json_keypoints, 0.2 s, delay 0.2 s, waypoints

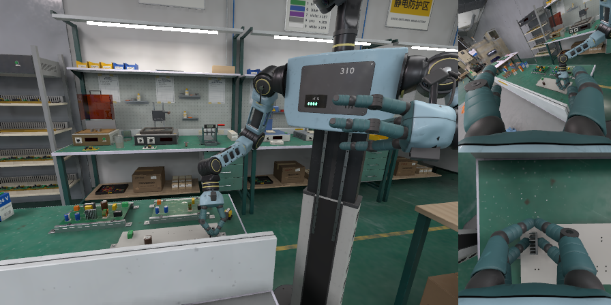R 358 -257 56, 32 37 -87, 76 -65 0, 0, tips 19 -7 130, 19 6 131, -19 11 131, -19 -15 131. L 404 100 453, 6 -100 -7, -90 -2 -43, 112, tips 19 66 131, 19 -66 131, -19 -66 131, -19 66 131. Base. Camera 826 175 500, -76 -60 -25, -62 78 2
{"right": {"points": [320.1, -301.5, 161.2, 350.3, -251.0, 56.2, 365.6, -263.9, 56.2], "thumb": [18.6, -6.7, 130.5], "index": [18.6, 5.7, 130.7], "middle": [-18.6, 11.2, 130.8], "ring": [-18.6, -14.9, 131.0]}, "left": {"points": [396.7, 219.9, 461.1, 344.6, 98.8, 424.2, 463.3, 102.0, 481.0], "thumb": [18.6, 66.1, 131.0], "index": [18.6, -66.2, 131.0], "middle": [-18.6, -66.2, 131.0], "ring": [-18.6, 66.2, 131.0]}, "base": [0.0, 0.0, 0.000]}

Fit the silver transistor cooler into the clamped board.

{"right": {"points": [319.0, -302.2, 168.5, 350.4, -250.9, 64.2, 365.5, -264.0, 64.3], "thumb": [18.6, -3.1, 128.9], "index": [18.6, 0.8, 128.7], "middle": [-18.6, 4.3, 129.3], "ring": [-18.6, -8.9, 129.2]}, "left": {"points": [396.5, 219.8, 461.1, 344.4, 98.7, 424.2, 463.2, 101.9, 481.1]}, "base": [0.6, 0.4, -0.001]}
